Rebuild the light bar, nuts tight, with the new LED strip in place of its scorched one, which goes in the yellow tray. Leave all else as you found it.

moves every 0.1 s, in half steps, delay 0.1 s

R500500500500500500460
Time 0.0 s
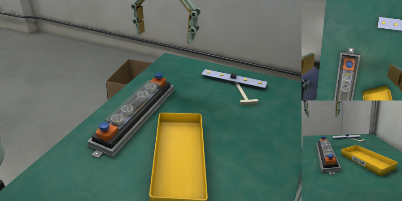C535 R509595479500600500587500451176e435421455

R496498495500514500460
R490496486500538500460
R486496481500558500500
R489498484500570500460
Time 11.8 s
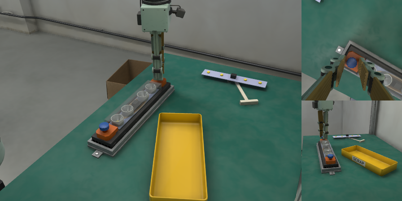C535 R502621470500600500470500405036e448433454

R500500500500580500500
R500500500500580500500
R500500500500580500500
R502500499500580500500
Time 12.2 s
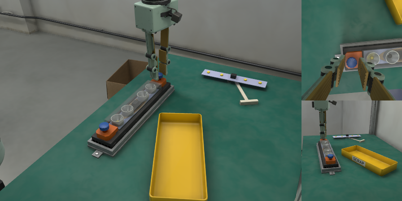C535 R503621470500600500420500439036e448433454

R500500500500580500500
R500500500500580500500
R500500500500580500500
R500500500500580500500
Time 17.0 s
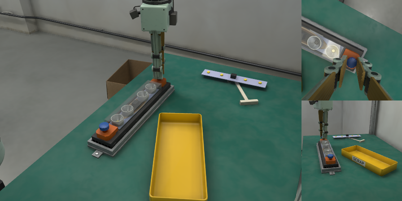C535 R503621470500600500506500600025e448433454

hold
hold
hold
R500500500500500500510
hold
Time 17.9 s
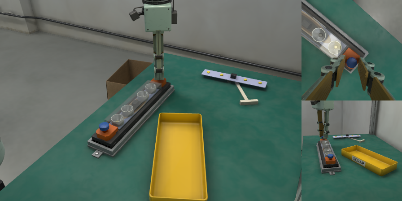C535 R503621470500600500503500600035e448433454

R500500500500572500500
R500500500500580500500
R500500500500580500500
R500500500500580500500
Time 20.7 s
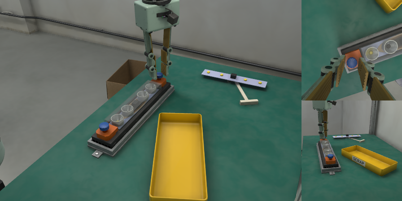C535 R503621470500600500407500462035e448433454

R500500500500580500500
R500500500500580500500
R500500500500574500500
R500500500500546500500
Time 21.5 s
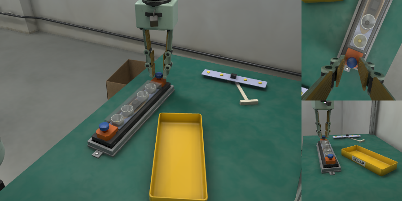C535 R503621470500600500404500528035e448433454

hold
hold
R500500500500494500500
R500500500500466500494
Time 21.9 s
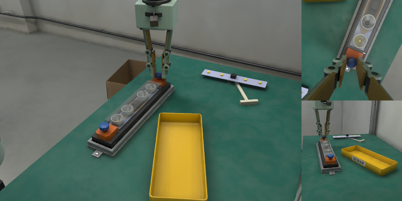C535 R503621470500600500403500526026e448433454

R500500500500436500500
R500500500500422500500
R500500500500420500500
R500500500500420500500
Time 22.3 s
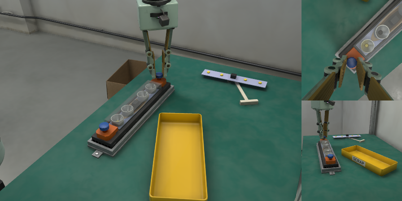C535 R503621470500600500404500472026e448433454

R500500500500420500500
R500500500500418500500
R500500500500418500500
R500500500500420500500
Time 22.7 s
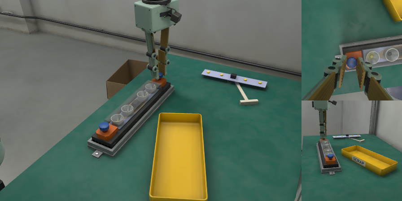C535 R502621470500600500438500421026e448433454

R502500499500420500500
R502500499500420500500
R500500500500420500500
R500500500500420500500
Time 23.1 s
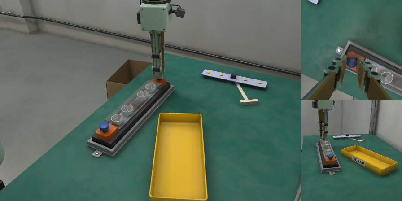C535 R502621470500600500495500400026e448433454

R500500500500420500500
R500500500500420500500
R500500500500418500500
R500500500500418500500
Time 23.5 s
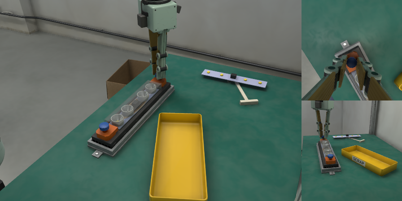C535 R502621470500600500554500416026e448433454

R501500502500420500500
R501500502500420500500
R500500500500420500500
R500500500500420500500
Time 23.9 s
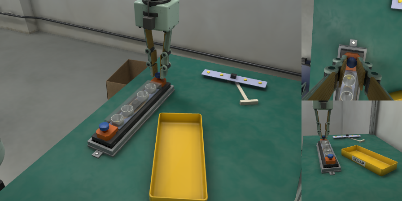C535 R502621470500600500593500463026e448433454

R500500500500420500500
R501500502500420500500
R501500502500420500500
R501500502500420500500
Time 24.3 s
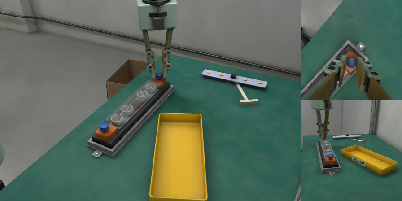C535 R503621470500600500599500515026e448433454

R500500500500420500500
R500500500500418500500
R500500500500418500500
R501500502500420500500
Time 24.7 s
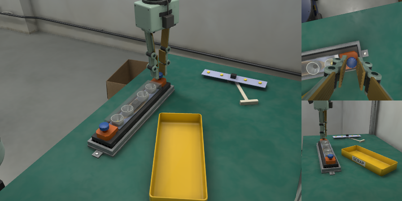C535 R503621470500600500571500570026e448433454

R501500502500420500500
R500500500500420500500
R500500500500420500500
R500500500500442500500
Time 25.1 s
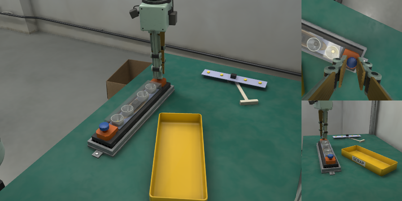C535 R503621470500600500510500599026e448433454

R500500500500474500500
hold
hold
R500500500500500500510
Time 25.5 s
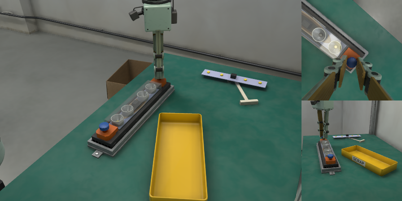C535 R503621470500600500499500600026e448433454

R500500500500500500509
hold
hold
R500500500500508500500
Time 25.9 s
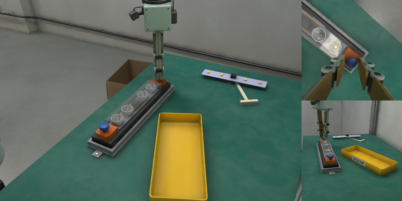C535 R503621470500600500499500600035e448433454

R500500500500538500500
R500500500500568500500
R500500500500580500500
R500500500500580500500
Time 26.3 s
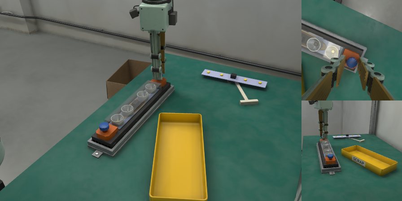C535 R503621470500600500540500591035e448433454

R500500500500580500500
R500500500500580500500
R500500500500580500500
R500500500500580500500
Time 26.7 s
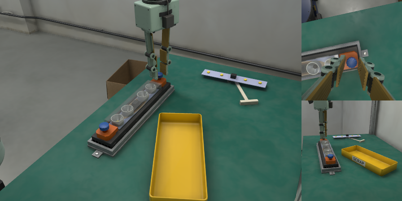C535 R503621470500600500586500551035e448433454

R500500500500580500500
R500500500500582500500
R500500500500582500500
R500500500500580500500
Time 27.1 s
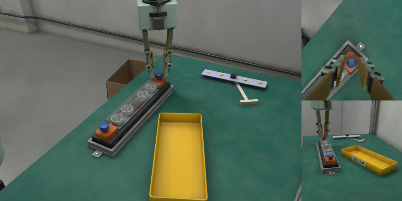C535 R503621470500600500600500499035e448433454

R500500500500580500500
R500500500500580500500
R500500500500580500500
R500500500500580500500
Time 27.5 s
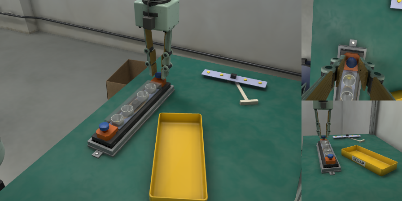C535 R503621470500600500581500442035e448433454

R500500500500580500500
R500500500500580500500
R500500500500580500500
R500500500500580500500
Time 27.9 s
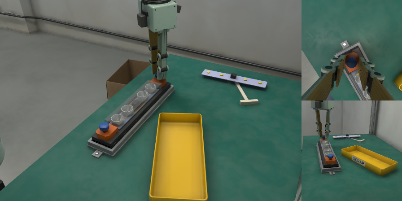C535 R503621470500600500525500403035e448433454

R500500500500580500500
R500500500500580500500
R500500500500580500500
R500500500502580499500
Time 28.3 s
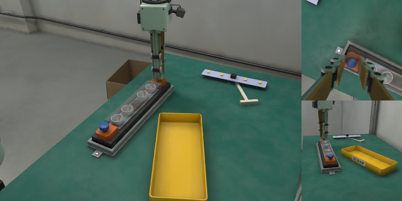C535 R503621470500600500464500407035e448433454

R500500500502580499500
R500500500500580500500
R501500502500580500500
R500500500500580500500
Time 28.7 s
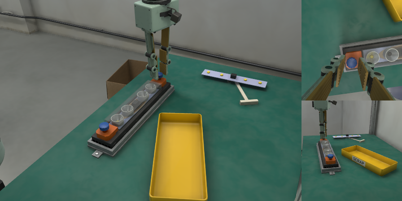C535 R503621470500600500422500438035e448433454

R500500500500580500500
R500500500500582500500
R500500500500580500500
R500500500500578500500
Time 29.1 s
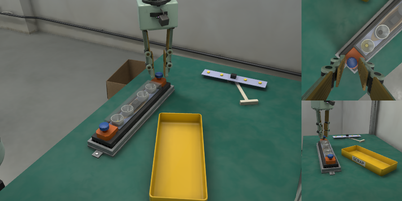C535 R503621470500600500400500503035e448433454

R500500500500556500500
R500500500500524500500
hold
R500500500500498500486
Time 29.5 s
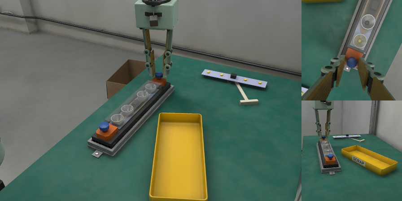C535 R503621470500600500404500529035e448433454

hold
hold
hold
hold
R500500500500476500494
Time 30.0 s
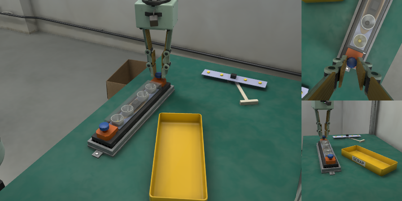C535 R503621470500600500404500528026e448433454

R500500500500442500500
R500500500500424500500
R500500500500420500500
R500500500500420500500
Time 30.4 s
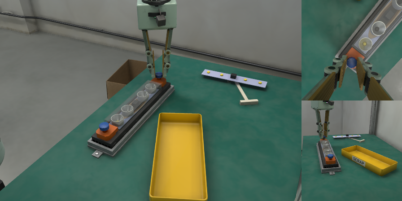C535 R503621470500600500400500492025e448433454

R500500500500420500500
R500500500500418500500
R502500499500418500500
R502500499498420501500
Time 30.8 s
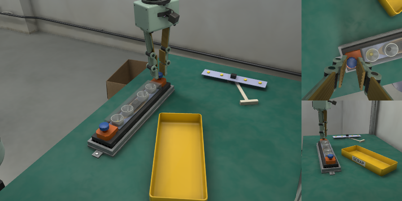C535 R502621470500600500424501436025e448433454

R500500500498420501500
R500500500500420500500
R500500500500420500500
R500500500500418500500
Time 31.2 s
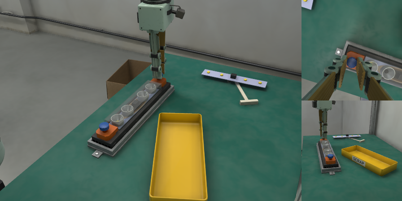C535 R502621470500600501482501402025e448433454

R500500500500418500500
R502500499500420500500
R501500502499420498500
R500500500499420498500
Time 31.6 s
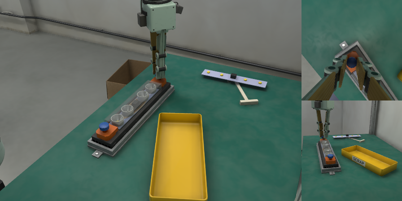C535 R502621470500600500543500410025e448433454

R501500502500420500500
R502500499500420500500
R500500500500420500500
R500500500500420500500
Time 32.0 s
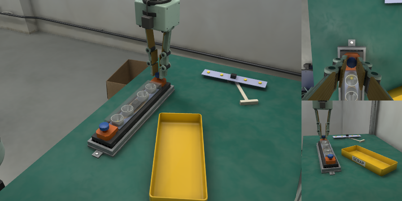C535 R503621470500600500583500445025e448433454

R501500502500420500500
R501500502500420500500
R500500500500420500500
R500500500502420499500
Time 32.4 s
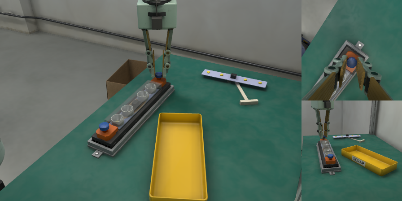C535 R503621470499600500599501511025e448433454

R500500500502418499500
R500500500500418500500
R500500500499420498500
R500500500499420498500
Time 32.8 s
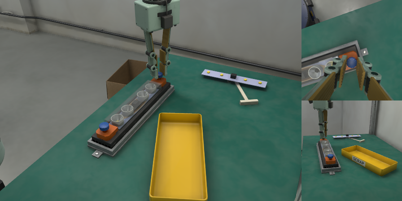C535 R503621470500600500574501567025e448433454

R500500500500420500500
R500500500500420500500
R500500500500420500500
R500500500500432500500
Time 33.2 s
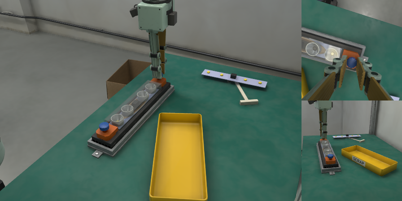C535 R502621470500600500522500597025e448433454

R500500500500464500500
R500500500500490500500
hold
hold
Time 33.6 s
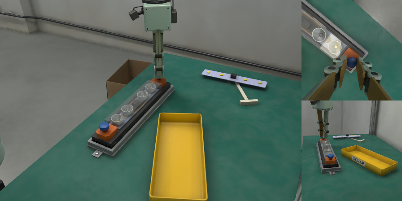C535 R503621470500600500498500600025e448433454

R500500500500500500510
hold
hold
hold
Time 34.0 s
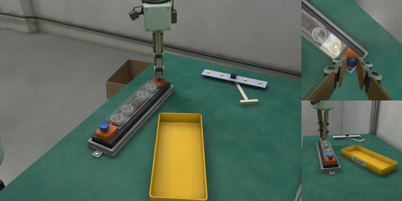C535 R503621470500600500498500600036e448433454

R500500500500514500500
R500500500500544500500
R500500500500570500500
R500500500500580500500
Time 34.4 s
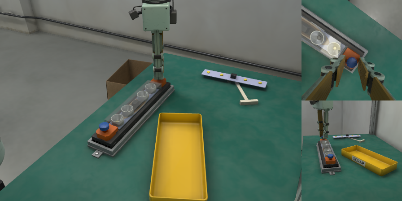C535 R503621470500600500521500598035e448433454

R500500500500580500500
R500500500500580500500
R500500500500580500500
R500500500500580500500
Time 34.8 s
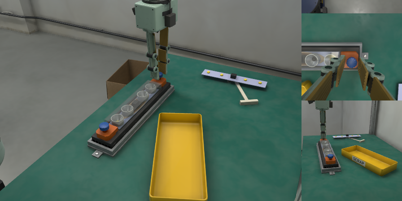C535 R503621470500600500574500568035e448433454

R500500500500580500500
R500500500500580500500
R500500500500580500500
R500500500500580500500
